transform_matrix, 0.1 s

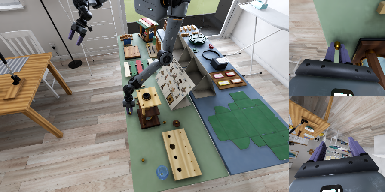R 567 -271 467, 71 -3 -71, -25 92 -29, 74. L 504 269 26, 28 32 -91, -75 66 -1, 19. Base. Camera 762 813 974, -38 -50 -78, -76 64 -3
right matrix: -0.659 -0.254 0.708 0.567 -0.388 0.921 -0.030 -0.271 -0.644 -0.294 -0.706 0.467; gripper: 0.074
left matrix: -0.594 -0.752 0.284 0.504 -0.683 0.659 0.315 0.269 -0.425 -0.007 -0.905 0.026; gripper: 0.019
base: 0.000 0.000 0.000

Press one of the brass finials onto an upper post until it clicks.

right matrix: -0.659 -0.254 0.708 0.567 -0.387 0.921 -0.030 -0.271 -0.644 -0.294 -0.706 0.467
left matrix: -0.595 -0.753 0.283 0.505 -0.683 0.659 0.316 0.270 -0.424 -0.005 -0.905 0.051; gripper: 0.000
